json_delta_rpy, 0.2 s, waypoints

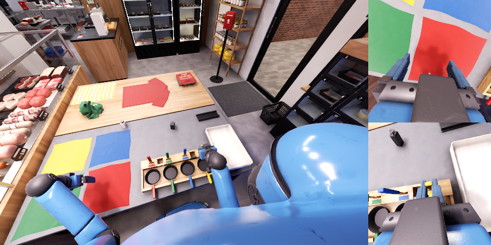R 410 -269 129, 72 -10 -69, -13 -99 0, 15. L 451 412 118, 26 0 -97, 0 -100 0, 94. Base. Camera 101 -28 820, 60 -23 -77, -36 -93 0

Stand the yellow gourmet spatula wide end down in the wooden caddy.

{"right": {"position": {"x": 0.1, "y": 0.0, "z": -0.2}, "rotation": {"roll": 0.1, "pitch": 0.1, "yaw": 0.0}, "grip": 0.35}, "left": {"position": {"x": 0.3, "y": 0.1, "z": -0.1}}, "base": {"forward": 0.0, "left": 0.1, "turn_left": 0.0}}
